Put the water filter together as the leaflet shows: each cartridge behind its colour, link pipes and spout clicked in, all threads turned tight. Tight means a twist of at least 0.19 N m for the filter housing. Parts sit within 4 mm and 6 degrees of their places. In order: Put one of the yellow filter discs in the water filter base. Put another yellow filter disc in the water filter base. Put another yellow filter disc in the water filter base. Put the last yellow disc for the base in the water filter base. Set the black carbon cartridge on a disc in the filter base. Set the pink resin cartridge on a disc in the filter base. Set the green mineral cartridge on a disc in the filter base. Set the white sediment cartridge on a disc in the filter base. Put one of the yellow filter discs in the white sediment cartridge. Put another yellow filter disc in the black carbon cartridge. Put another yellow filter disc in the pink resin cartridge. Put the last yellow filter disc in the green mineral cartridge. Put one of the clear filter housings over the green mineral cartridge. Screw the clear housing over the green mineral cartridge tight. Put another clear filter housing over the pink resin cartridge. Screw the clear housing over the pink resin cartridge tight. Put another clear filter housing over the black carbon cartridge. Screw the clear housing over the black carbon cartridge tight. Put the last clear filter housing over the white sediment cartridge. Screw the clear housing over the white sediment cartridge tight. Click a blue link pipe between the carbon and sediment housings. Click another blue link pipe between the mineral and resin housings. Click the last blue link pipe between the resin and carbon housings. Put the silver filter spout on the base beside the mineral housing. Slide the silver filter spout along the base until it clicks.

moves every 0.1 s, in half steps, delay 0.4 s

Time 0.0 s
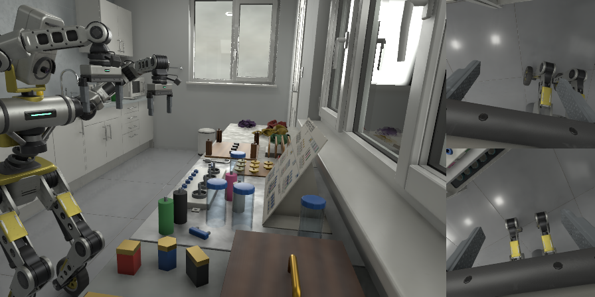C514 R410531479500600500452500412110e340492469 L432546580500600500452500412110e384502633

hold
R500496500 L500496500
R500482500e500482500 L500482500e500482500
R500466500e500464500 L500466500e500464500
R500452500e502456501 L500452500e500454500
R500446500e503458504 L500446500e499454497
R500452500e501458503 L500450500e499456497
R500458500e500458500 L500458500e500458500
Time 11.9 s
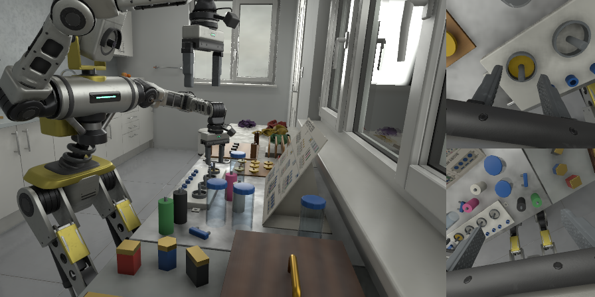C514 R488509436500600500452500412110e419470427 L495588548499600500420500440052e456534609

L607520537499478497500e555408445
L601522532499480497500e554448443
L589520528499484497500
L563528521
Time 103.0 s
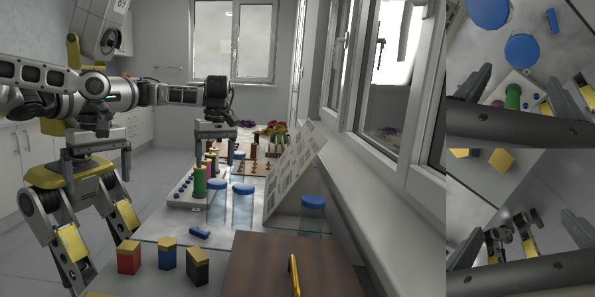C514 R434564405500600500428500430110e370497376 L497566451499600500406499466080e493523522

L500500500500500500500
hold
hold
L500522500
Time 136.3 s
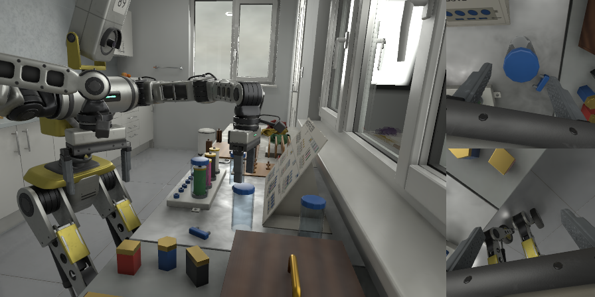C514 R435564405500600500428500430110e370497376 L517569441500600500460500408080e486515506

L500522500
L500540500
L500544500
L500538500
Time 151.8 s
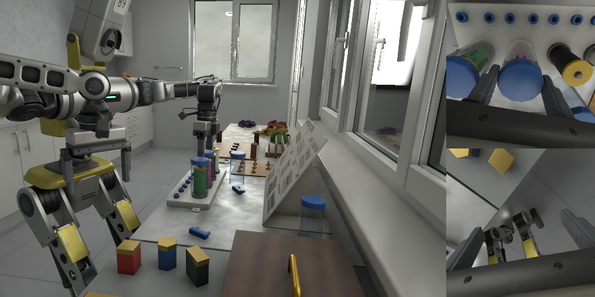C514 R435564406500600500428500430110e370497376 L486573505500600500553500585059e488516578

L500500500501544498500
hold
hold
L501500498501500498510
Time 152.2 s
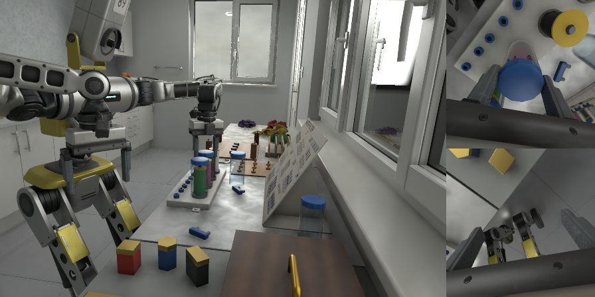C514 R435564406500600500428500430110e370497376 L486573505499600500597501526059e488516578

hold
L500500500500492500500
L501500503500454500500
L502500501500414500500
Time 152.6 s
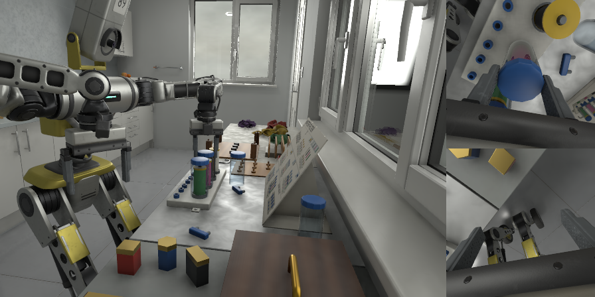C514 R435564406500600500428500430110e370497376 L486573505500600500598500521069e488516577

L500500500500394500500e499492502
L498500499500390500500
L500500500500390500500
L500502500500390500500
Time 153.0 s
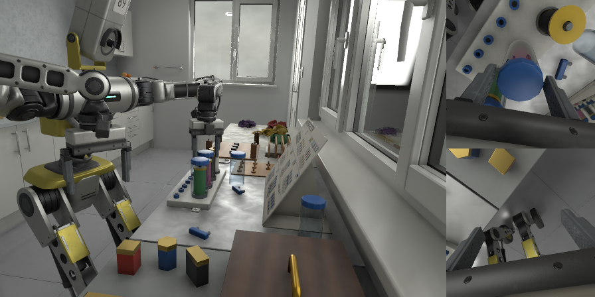C514 R434564406500600500428500430110e370497376 L487573506500600500591500542069e488516577

L500500500500390500500
L500500500500390500500e500494496
L500500500502390501500
L500500500500390500500
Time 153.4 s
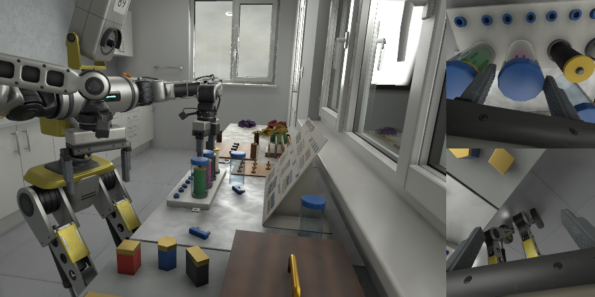C514 R435564405500600500428500430110e370497376 L487573505500600500533500595069e488515577

L500500500500390500500
L499500502500390500500e499498502
L500500500500390500500
L500500500500390500500
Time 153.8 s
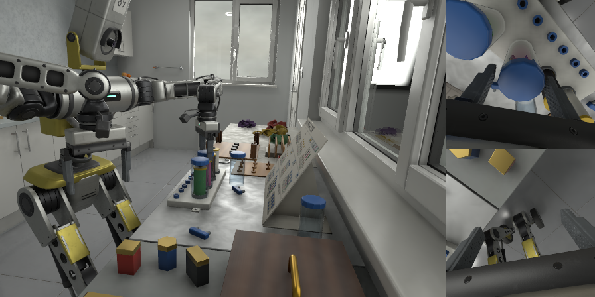C514 R435564405500600500428500430110e370497376 L486573505500600500445500584069e488515577

L500500500500390500500e500496500
L500500500500390500500
L500500500500390500500
L500500500500390500500e500494500
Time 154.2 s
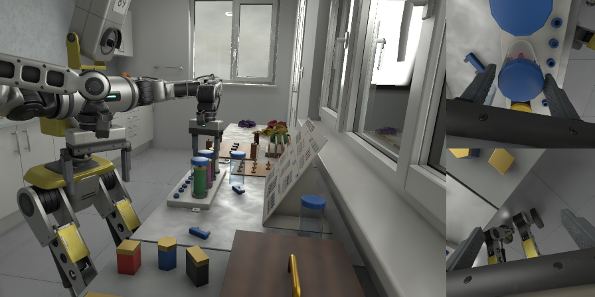C514 R434564405500600500428500430110e370497376 L486573505500600500402500518069e488515577

L500500500500388500500
L500498500500390500500
L500500500499390502500
L500500500500390500500e499492502
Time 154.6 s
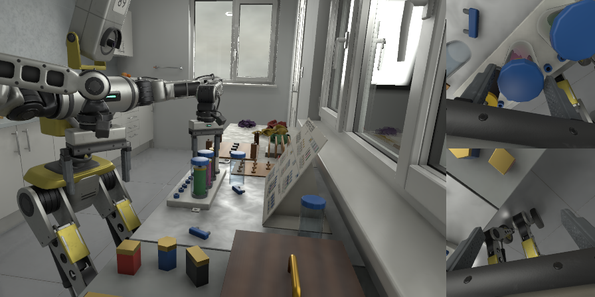C514 R435564405500600500428500430110e370497376 L486573505500600500414500449069e488515577

L500500500500390500500
L501500498498390499500
L500500500500390500500
L500500500500390500500
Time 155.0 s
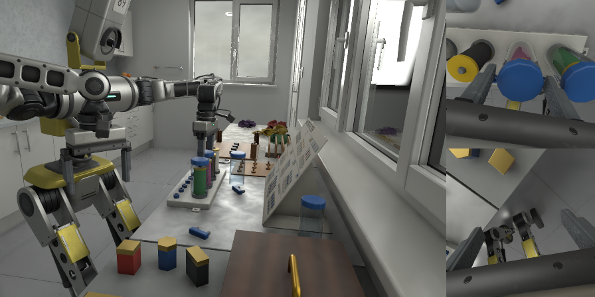C514 R435564405500600500428500430110e370497376 L486573506500600500478500402069e488514577

L500500500500390500500e499494502
L500500500500396500500
L500500500500434500500
L500500500500476500500
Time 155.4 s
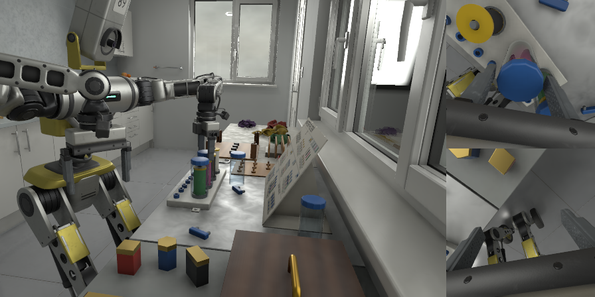C514 R435564405500600500428500430110e370497376 L486573505500600500564500423069e488514577

hold
hold
L500500500500500500460
L500500500500500500460
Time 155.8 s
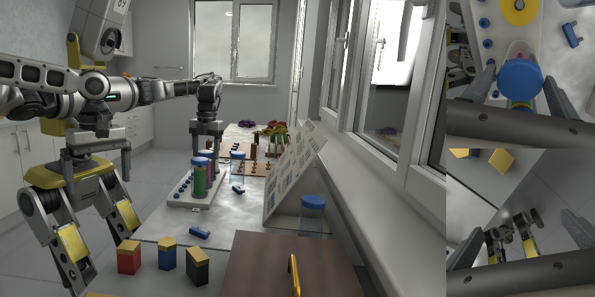C514 R435564405500600500428500430110e370497376 L487573505500600500593500463069e488513577

L500500500500500500460
L500500500500500500490
L500500500500524500490
L500500500500568500490
L500500500500600500500e500498500
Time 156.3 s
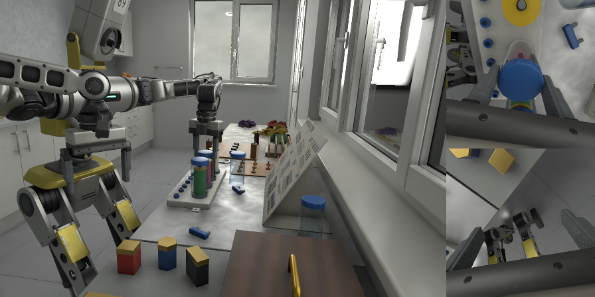C514 R434564406500600500428500430110e370497376 L486573505500600500593501463059e488513577

L500500500500610500500
L501500498500610500500
L500500500500610500500
L500500500500610500500e500500500
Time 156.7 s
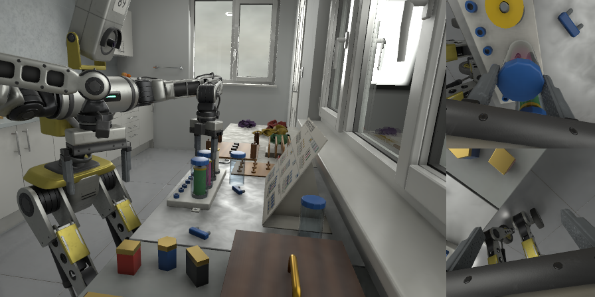C514 R435564405500600500428500430110e370497376 L486573505500600500570501428059e488513577

L500500500500610500500
L500500500500610500500
L500500500500610500500e500502500
L500500500500610500500
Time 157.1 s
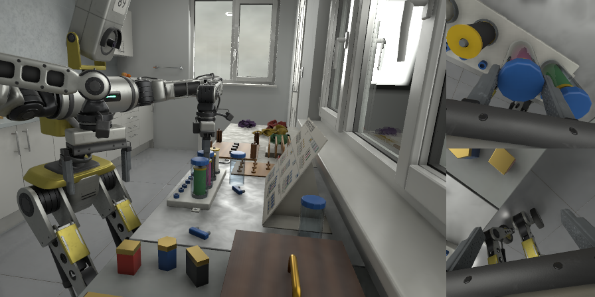C514 R435564405500600500428500430110e370497376 L486573505500600501496501400059e488514577

L500500500500612500500
L500500500500612500500e500502500
L500500500500610500500
L500500500500610500500
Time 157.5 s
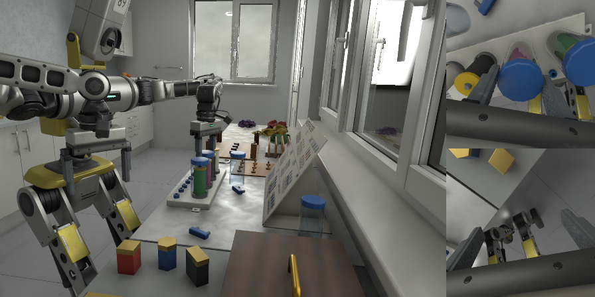C514 R434564405500600500428500430110e370497376 L486573505500600500425500434059e488514577

L500500500500610500500e499496502
L500500500500610500500
L500500500500610500500
L500500500500610500500
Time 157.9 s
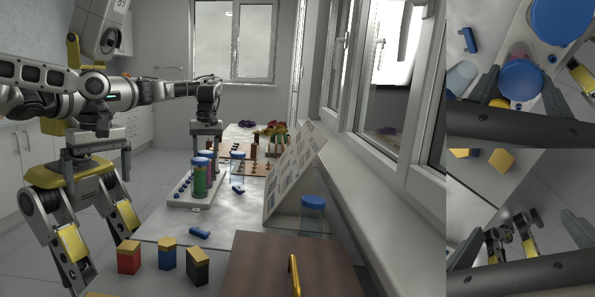C514 R435564405500600500428500430110e370497376 L486574505500600500401500510059e488515577

L500500500500612500500
L500500500500612500500e500498496
L500500500500610500500
L500500500500610500500
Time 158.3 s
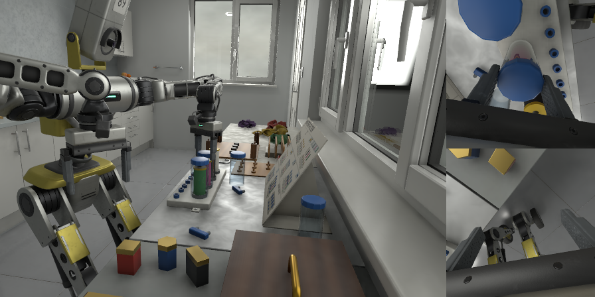C514 R435564405500600500428500430110e370497376 L486574505500600500439500579059e488515578

L500500500500610500500
L500500500500610500500e500500500
L500500500500610500500
L500500500500610500500
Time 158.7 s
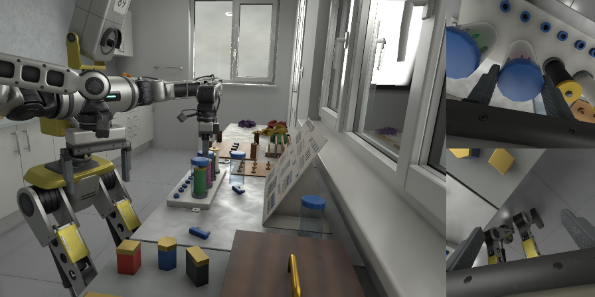C514 R435564405500600500428500430110e370497376 L486574505500600500516500599059e488516578

L500500500500610500500e500498500
L500500500500586500500
L501500498500544500500
hold
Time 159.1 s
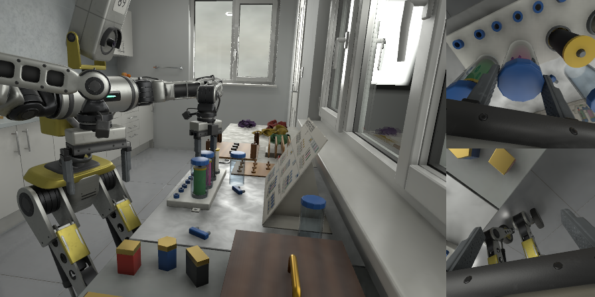C514 R435564405500600500428500430110e370497376 L486574505500600500582500557059e488516578

hold
L500500500500500500510
hold
hold
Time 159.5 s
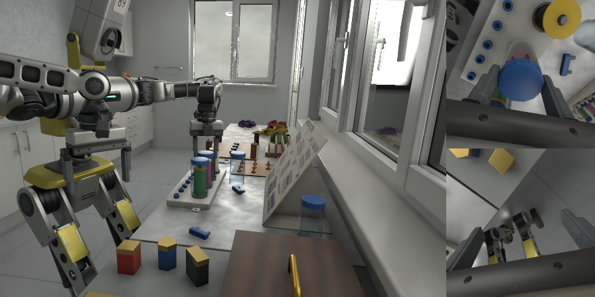C514 R434564406500600500428500430110e370497376 L486574505500600500598500520059e488516577

hold
L500500500500492500500
L500500500500454500500
L500500500500414500500
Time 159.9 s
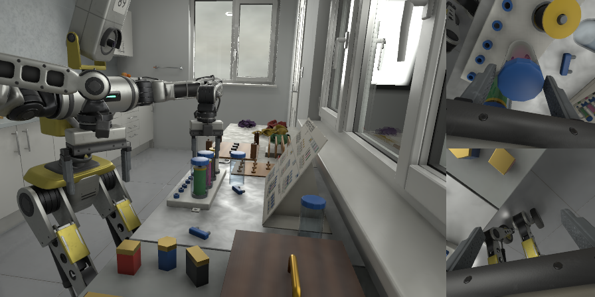C514 R435564405500600500428500430110e370497376 L486574505500600500598500520069e488516577

L500500500500394500500
L500500500500390500500e499492497
L500500500500390500500
L500500500500390500500
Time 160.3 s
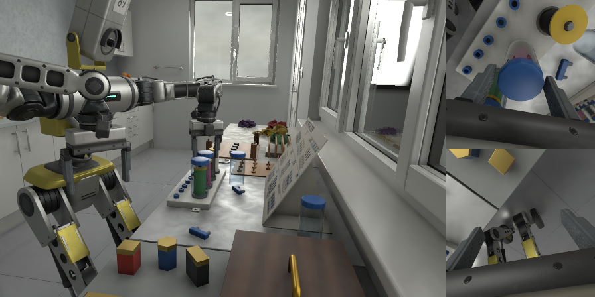C514 R435564405500600500428500430110e370497376 L486574505500600500586500550069e488516577

L500500500500390500500
L500500500500390500500
L500500500502390501500e501492498
L500500500502390501500
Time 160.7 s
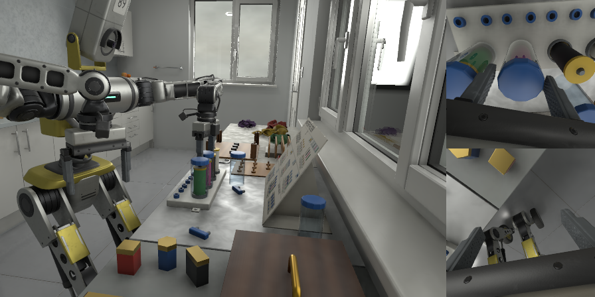C514 R434564405500600500428500430110e370497376 L486574505500600500533500594069e488515578

L500500500500390500500
L500500500500390500500
L500500500500390500500
L500500500500390500500e499492502
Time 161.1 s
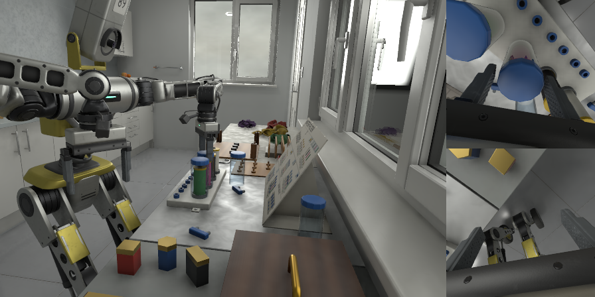C514 R435564405500600500428500430110e370497376 L486574505500600500445500584069e488515577

L500500500500390500500
L500500500500388500500
L500500500500388500500
L500500500500390500500
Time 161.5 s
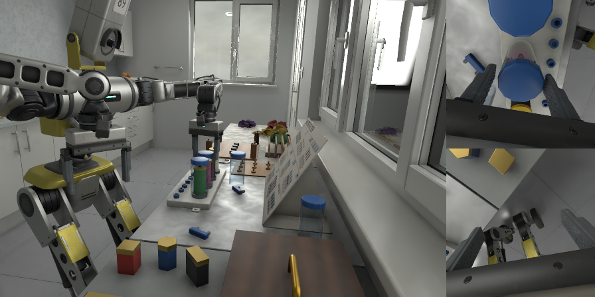C514 R435564405500600500428500430110e370497376 L486574505500600500402500518069e488515577

L500500500500390500500e500494500
L500500500500390500500
L500500500500390500500
L500500500500390500500
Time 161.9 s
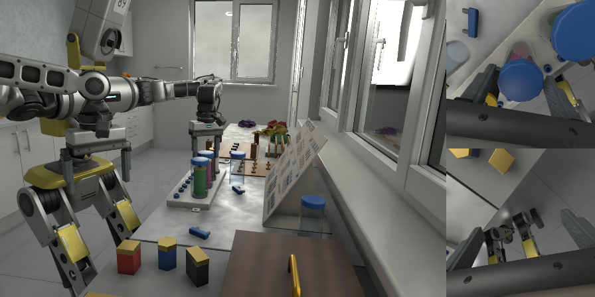C514 R435564405500600500428500430110e370497376 L486574505500600500420500440069e488515577

L500500500500390500500e499492502
L500500500500390500500
L500500500500390500500
L500500500500390500500
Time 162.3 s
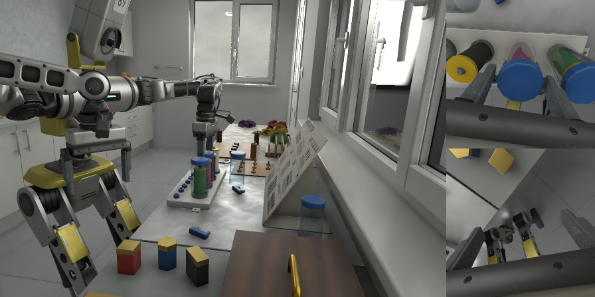C514 R435564405500600500428500430110e370497376 L486574505500600500488500401069e488514577

L500500500500390500500
L500500500500398500500e499494502
L500500500500434500500
hold
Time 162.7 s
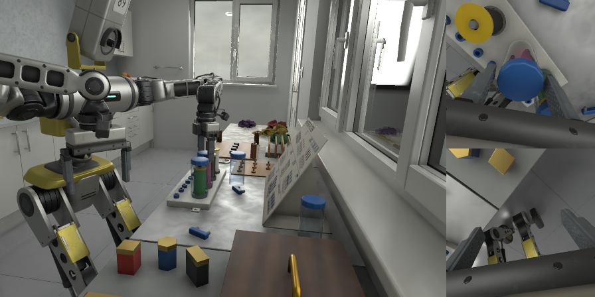C514 R434564405500600500428500430110e370497376 L486574505500600500556501417069e488514577

hold
hold
L500500500500500500460
L500500500500500500460
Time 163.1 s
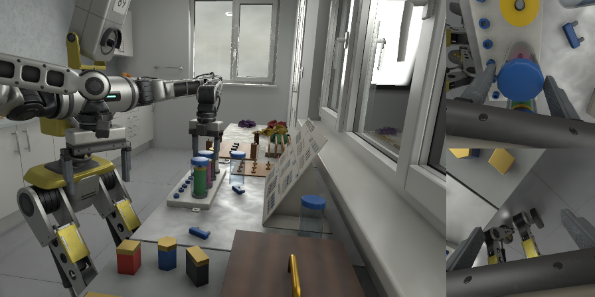C514 R435564405500600500428500430110e370497376 L486574505500600500593501463069e488513577

L500500500500500500460
L502500501500500500490
L502500501500522500490
L502500501500562500490
L502500501500590500500
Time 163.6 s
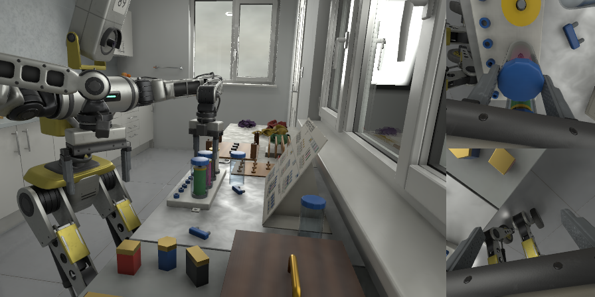C514 R434564405500600500428500430110e370497376 L486574505500600500593501463058e488513577

L502500501500598500500
L502500501500600500500e499496502
L502500501500600500500
L503500499500600500500
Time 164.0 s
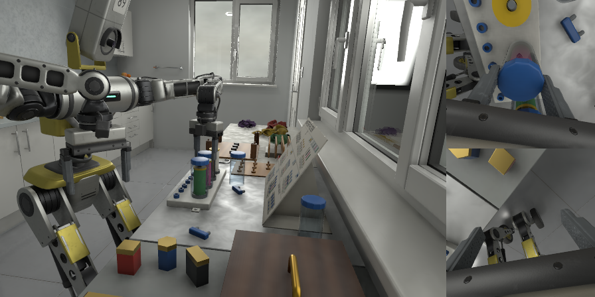C514 R434564405500600500428500430110e370497376 L486574505500600500578501438058e488514577

L503500499500602500500
L503500499500602500500
L502500501500600500500e499498502
L503500499500600500500
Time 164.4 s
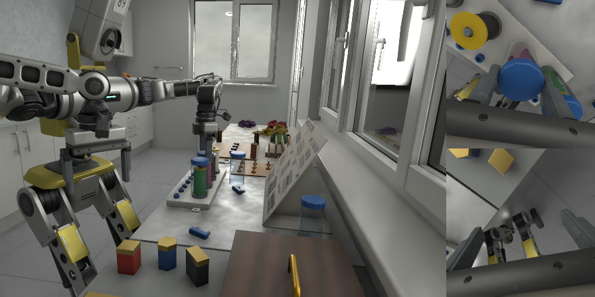C514 R434564405500600500428500430110e370497376 L486574505500600501517501401058e488514577

L501500498500600500500
L501500498500600500500
L501500498500600500500e500498500
L501500498500578500500
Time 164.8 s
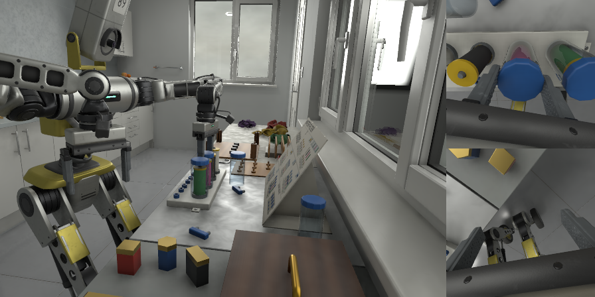C514 R435564405500600500428500430110e370497376 L486574506500600500446500416058e488514577

L501500498500540500500
hold
hold
L501500498500504500511
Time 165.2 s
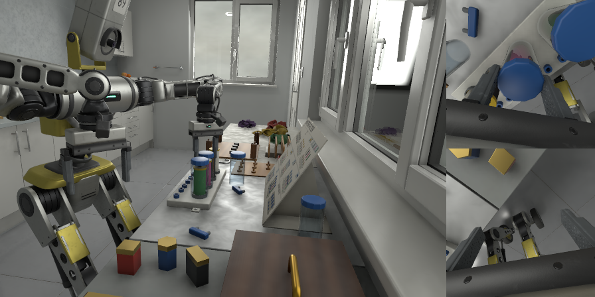C514 R434564406500600500428500430110e370497376 L486574506500600500404500472058e488515577

hold
hold
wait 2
L500500500
L499496502
